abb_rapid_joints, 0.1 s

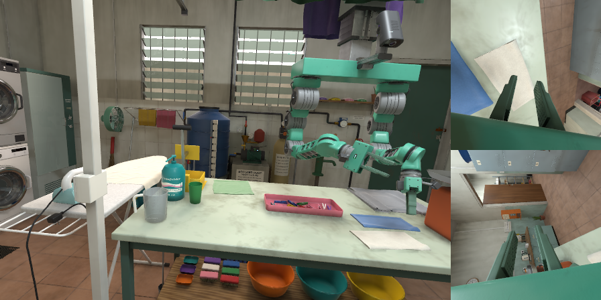R joints -1 -39 37 110 60 -48 -136, 506 -112 316, 85 50 -18, -4 -28 -96, 34. L joints -22 -35 52 86 28 -96 -75, 430 67 121, 38 -14 -92, 74 -55 39, 33. Torso joints 423. Base. Camera 1189 -704 488, -98 5 -18, 4 100 5
T_ROB_R: MoveAbsJ [-0.7,-38.9,37.4,109.8,60.3,-47.8,-136.3], vmax, fine, tool0;
T_ROB_R: g_MoveTo 33.6;
T_ROB_L: MoveAbsJ [-21.8,-35.3,52.4,86.5,28.1,-95.6,-74.8], vmax, fine, tool0;
T_ROB_L: g_MoveTo 33.2;
Set_torso [423.3];
Set_base [0.0,0.0,0.0];

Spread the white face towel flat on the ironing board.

T_ROB_R: MoveAbsJ [-5.6,-40.6,38.7,109.1,49.4,-60.8,-135.4], vmax, fine, tool0;
T_ROB_R: g_MoveTo 28.5;
T_ROB_L: MoveAbsJ [-22.7,-38.1,50.9,90.6,24.5,-94.2,-89.4], vmax, fine, tool0;
T_ROB_L: g_MoveTo 29.2;
